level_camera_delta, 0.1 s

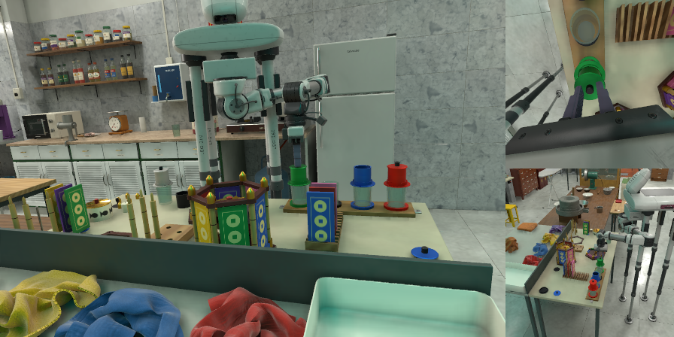R 130 254 1096, 1 100 0, -17 0 -99, 25. Base. Camera 416, -2 24 97, 100 8 0

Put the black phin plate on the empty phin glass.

R500491500 B500500500
